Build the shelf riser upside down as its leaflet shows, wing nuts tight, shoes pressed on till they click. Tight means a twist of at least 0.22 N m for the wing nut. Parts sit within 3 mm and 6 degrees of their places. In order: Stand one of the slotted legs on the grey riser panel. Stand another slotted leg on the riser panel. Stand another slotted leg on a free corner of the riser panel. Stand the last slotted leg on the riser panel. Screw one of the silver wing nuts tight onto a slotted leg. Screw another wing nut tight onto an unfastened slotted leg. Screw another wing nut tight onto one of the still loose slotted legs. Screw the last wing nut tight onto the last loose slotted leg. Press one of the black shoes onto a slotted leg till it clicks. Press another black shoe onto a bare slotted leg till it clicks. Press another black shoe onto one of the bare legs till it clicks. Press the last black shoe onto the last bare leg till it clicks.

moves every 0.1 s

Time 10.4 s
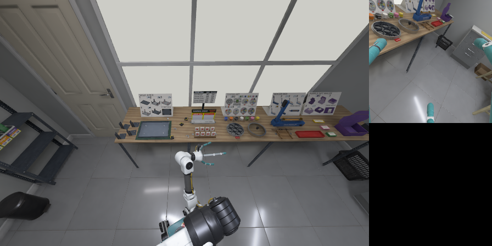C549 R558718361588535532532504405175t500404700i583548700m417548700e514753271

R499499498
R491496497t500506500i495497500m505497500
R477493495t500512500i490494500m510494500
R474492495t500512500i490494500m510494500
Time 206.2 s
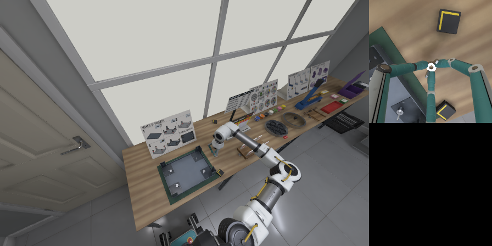C549 R558730368500600507584503446012t500489700i513508700m491507699e622658301

R466481488515529505500
R463482488514530506500i484487493m511493495
R460483488510531507500t501513496
R458485488505532508500
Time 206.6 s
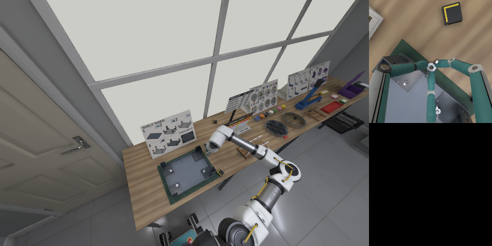C549 R545723365500597525559520422012t500489700i513508700m491507699e621656303

R456489490498532507500e473487530
R456494491492532506500e467487534
R458502493488531505500e463488534
R463513494487530504500
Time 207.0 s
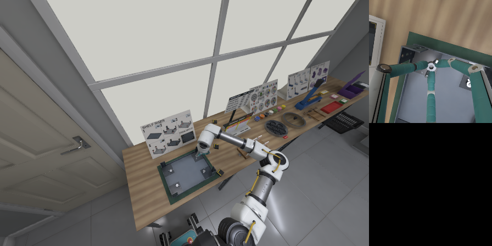C549 R528721361502598519517519403012t500489700i513507700m491507699e609652315

R476525496489524503500
R489533497492518502500t501513495m510494496
R498526498496510501500
hold
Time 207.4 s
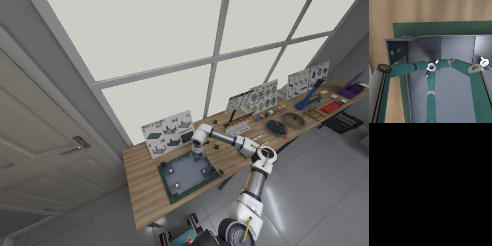C549 R523731360503600507492508401012t500489700i513508700m491507699e602654320

hold
hold
hold
hold
R499502500499500501500
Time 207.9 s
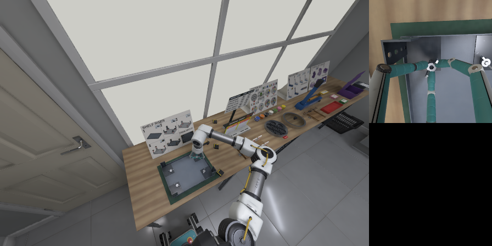C549 R522732360503600507491508401012t500489699i513508700m492507699e602654321

R499505500498500501500
R499507500498500501500
R499507499
R499507499
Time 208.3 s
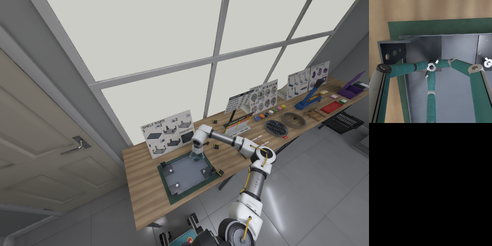C549 R522734360502600505491505401012t500489699i513508700m492507699e602655321

R500506499
hold
Rt501512496i483487492m509494497
R499499498
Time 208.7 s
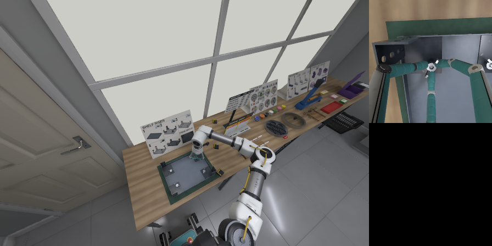C549 R522736360502600505491505401012t500489699i513508700m491507699e602656321

hold
hold
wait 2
R500501499
R500503499500501500500
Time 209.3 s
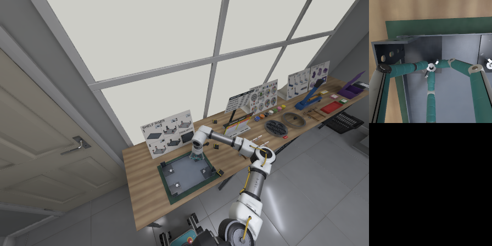C549 R522737360502600505491505401012t500489700i512508700m491507700e602656321

R500503499500507500500
R499501499500513501500
R499500499500516501500
R500499499500517501500
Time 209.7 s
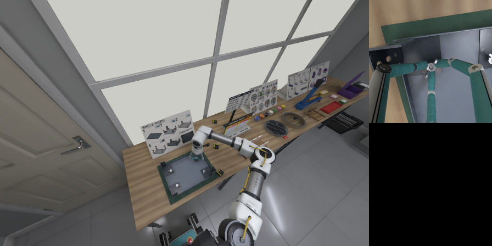C549 R522737360502600505479505402012t500488700i513507700m492507700e602656321

R500499499500518501500
R500499499501519501500
R500500499501518501500
R500500499501517500500
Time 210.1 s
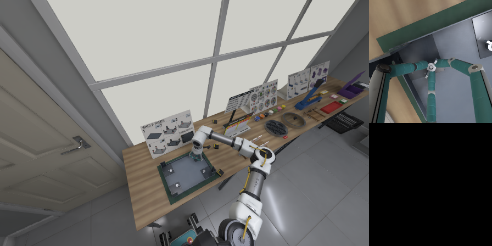C549 R522737360501600505457505410012t500488700i513507700m492507700e602657321

R499499498503511500500
R499499497506506499500e501497499
R499499497508502498500
R499499497507500497500t501510497i486491495m506494497
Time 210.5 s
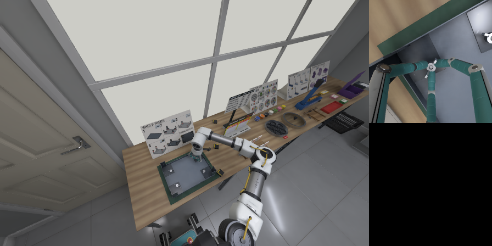C549 R522737360503599511448511415012t500488700i513506699m492507700e603655321

R499499498505500498500t500503499i495497499m502498499
Rt500499500i501500500m499500500
Ri501501500m499501500
Rt500499500i501501500m498501500
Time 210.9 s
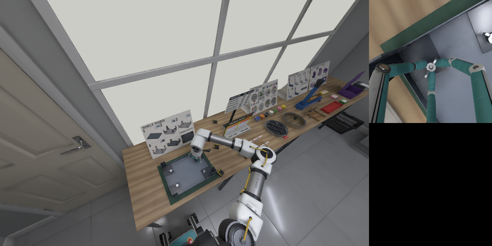C549 R522737360505599515448515416016t500486700i515508700m490509700e602655321

Rt500498500i502501500m498501500
Rt500494500i505502500m493503500
Rt500490499i509505499m489504500
Ri506504500
Ri502502500m495501500
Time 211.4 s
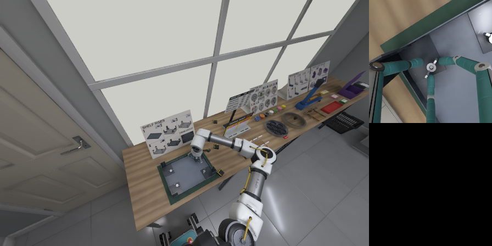C549 R522737360505599515448515416036t500477699i523512699m480512700e603655320

Ri499500500
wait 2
Ri499500500
R499499498
R500499497
hold
R500499498
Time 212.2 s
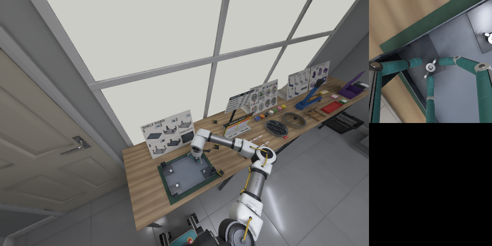C549 R523737360505599515448515416036t500476699i521512699m479512700e603655320

hold
hold
R499498496501494498500t500496500i504502500m496502500
R498497492501487497500
R497497489502483496500
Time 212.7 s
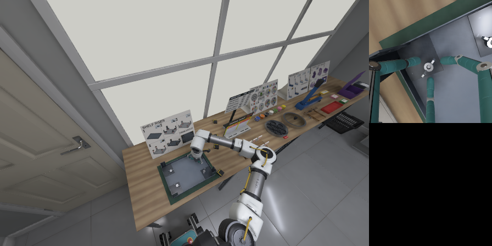C549 R522737359505599516454517413043t500472699i524514700m476514700e603655320

R498497489502483497500t500499500
R502498490501489498500
R506498491
R507498491500499499500
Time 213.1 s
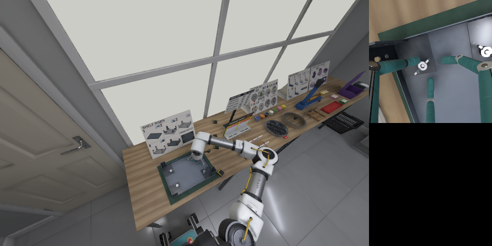C549 R523737355506598518469519407045t500471699i525514700m475514700e604655319

R507498490
R504499489
R501499488
R498499488
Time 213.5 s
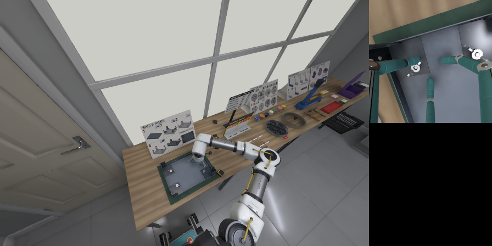C549 R525736352506598518469519407046t500469700i525514700m475514700e606655318

R495499489
R492499490
R490499491t500504500
R488499494t500505499e494496505
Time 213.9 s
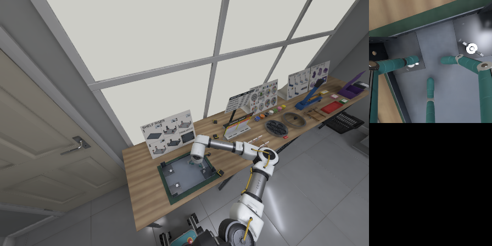C549 R522737349506598518469519407048t500467700i525514700m475514700e604655319

R486499497t500506499
R485499501t500506499
R486498503t500505499
R488498506
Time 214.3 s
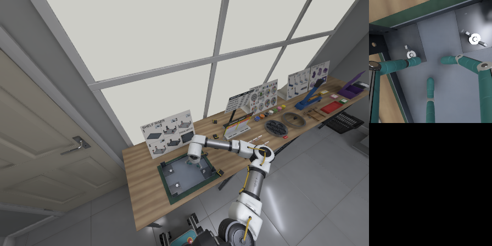C549 R518737350507598518469519407044t500473699i525514700m475514700e600654322

R490498508
R492499510
R496499511t500497501
R501499510t500496501
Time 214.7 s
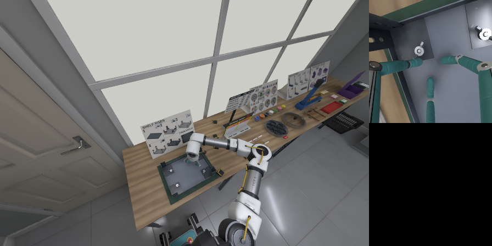C549 R516737353506598518469519407042t500476698i525514700m475514700e598654324

R504499510t500495501
R507499508t500494502
R509499506t500493502
R511499503t500493502
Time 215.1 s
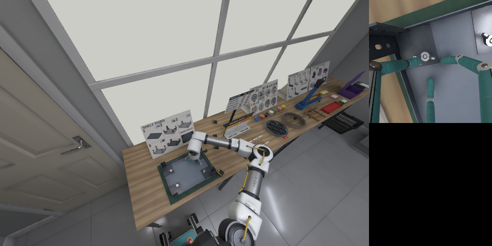C549 R519737356506598518469519407044t500473700i525514700m475514700e600654323

R512499501t500494501
R512499498t500495500
R512499495500500500500
R511499492
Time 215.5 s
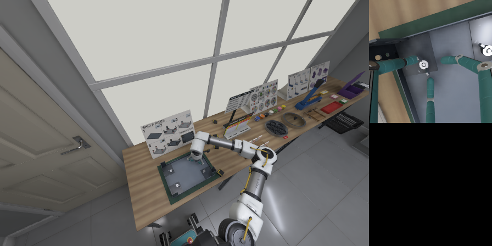C549 R523737356506598518469519407048t500467700i525514700m475514700e603655320

R509499489
R506499488t500502500
R503499487t500503499
R499499487t500505499
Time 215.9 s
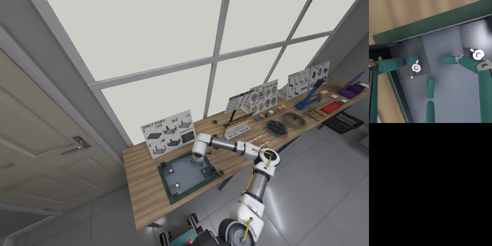C549 R525737353506598518469519407048t500466700i525514700m475514700e606655318

R496499488t500505499
R493498490t500506499
R490498491t500507499
R488498494t500507499
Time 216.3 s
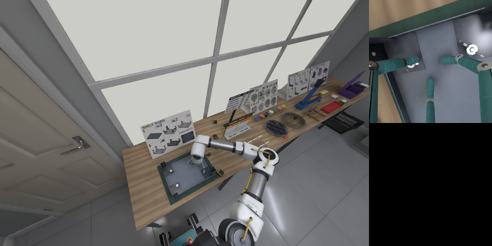C549 R523737349506598518469519407047t500468700i525514700m475514700e605655319

R487499496t500507499
R486499499t500506499
R486498502t500505499e489496507
R487498506
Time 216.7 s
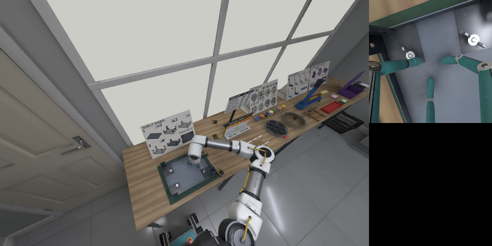C549 R519737349507598518469519407043t500474699i525514700m475514700e601655322

R489498508t500501500
R492499510t500499501
R496499511t500496501
R499499511t500495501
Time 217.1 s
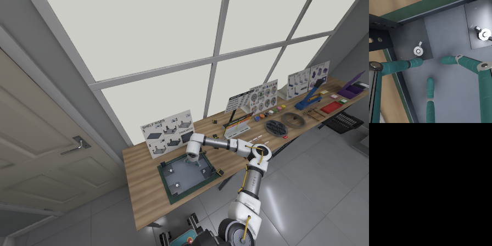C549 R516738353506598518469519407041t500477699i525514700m475514700e598654324

R502498510t500494501
R505498508t500493501
R508499507t500492501
R511499505t500493501
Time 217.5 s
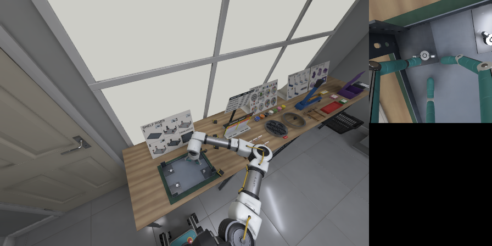C549 R518737356506598518469519407044t500473699i525514700m475514700e599655323

R513499502t500494501
R513499498
R512499496
R508499496
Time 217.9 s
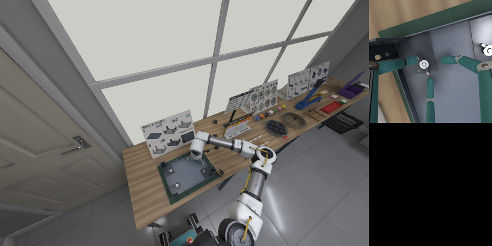C549 R523738356506598518469519407047t500468700i525514700m475514700e603655320

hold
Rt500501500
Rt500502500
Rt500503500
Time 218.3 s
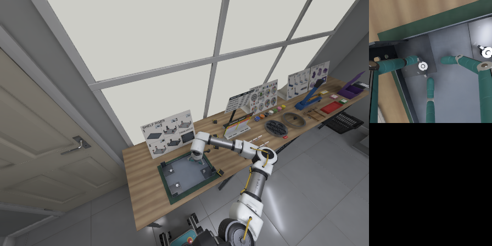C549 R523738356506598518469519407047t500468700i525514700m475514700e604655320

hold
Rt500503499
R502499496t500504499
R505499492
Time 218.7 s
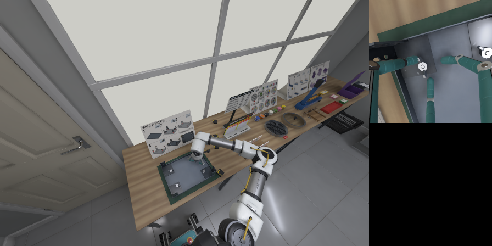C549 R523738356506598518469519407047t500469700i525514700m475514700e604655320

R506498489t500504499
R504498488t500504499
R501499488t500504499
R498499488t500504499
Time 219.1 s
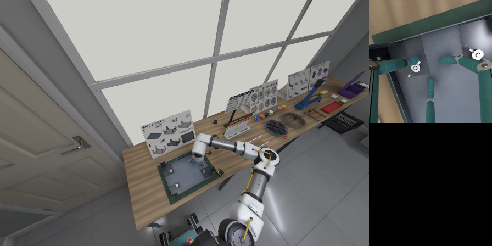C549 R525738352506598518469519407046t500470699i525514700m475514700e606656318

R495499488t500505499
R491498489
R489498492
R487498495
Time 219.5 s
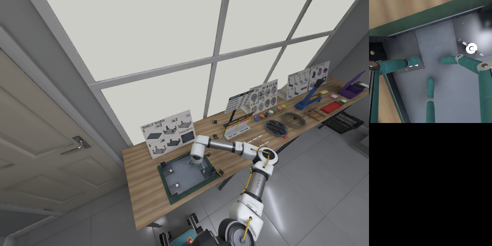C549 R522738349506598518469519407045t500471699i525514700m475514700e604656319

R486499498
R486499501
R487498504t500502500e492496506
R488498507
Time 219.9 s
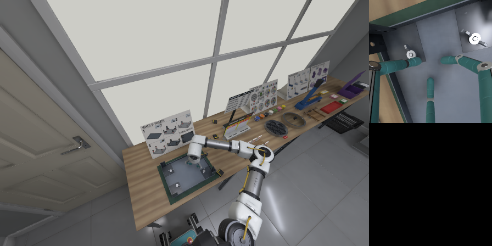C549 R518738350506598518469519407043t500474699i525514700m475514700e600655322

R491498509t500501501
R493499511t500498501
R498499511t500496501
R501499510t500495501
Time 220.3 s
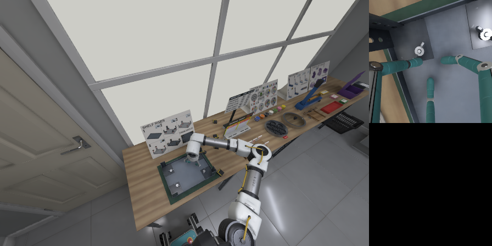C549 R516738353506598518469519407042t500476699i525514700m475514700e598654324

R504499509t500494501
R507499508t500493501
R509499506t500493501
R512499504t500493501
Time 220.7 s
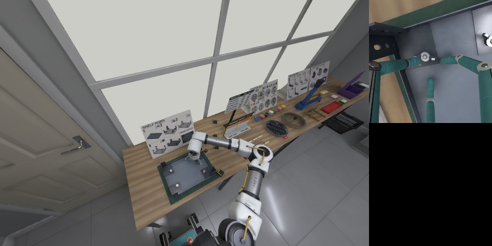C549 R519738356506598518469519407045t500472700i525514700m475514700e600655323

R512499501
R512499497t500496500
R512499494
R511499492
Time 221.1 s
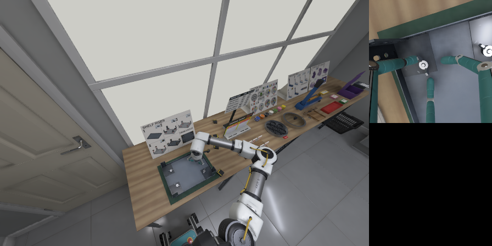C549 R523738356506598518469519407048t500467700i525514700m475514700e603655320

R508498490t500501500
R505498488
R502499487t500503500
R500499487t500504500
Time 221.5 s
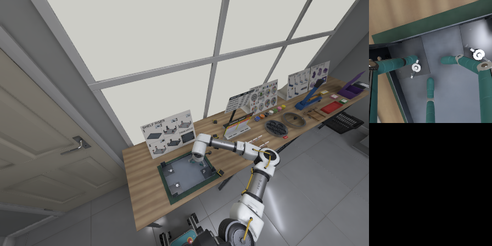C549 R525738353506598518469519407048t500466700i525514700m475514700e606656318

R496499488t500506499
R493499489
R490499491t500507499
R488498494t500507499
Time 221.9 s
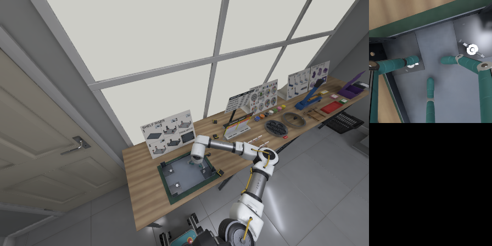C549 R523738349506598518469519407047t500469700i525514700m475514700e605656319

R487498497t500507499
R486498499t500506499
R486499503
R487499506t500502499e492497506
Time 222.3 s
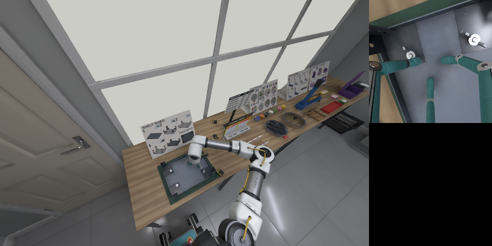C549 R518738350506598518469519407043t500474699i525514700m475514700e601655322

R489499508
R492498510t500499500
R496498511
R499498511t500496501
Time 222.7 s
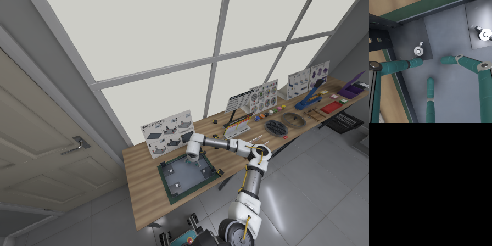C549 R516738353506598518469519407041t500477698i525514700m475514700e598654324

R503499509t500495501
R505499508t500493501
R509499507t500492502
R511499505t500492502
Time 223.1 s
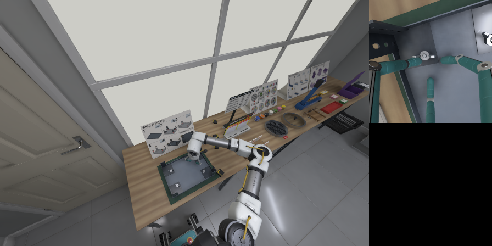C549 R518738356506598518469519407043t500474699i525514700m475514700e599655323

R512499502
R512499498t500496501
R512499496t500496500
R512499493t500498500
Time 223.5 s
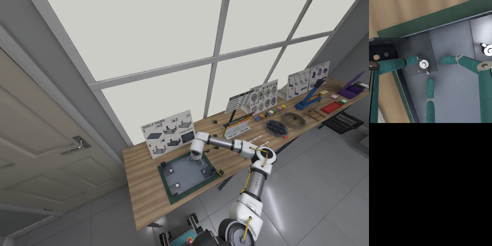C549 R523738356506598518469519407048t500467700i525514700m475514700e603655320

R509499490
R507499488t500502500
R503499488t500503499
R501499488t500504499
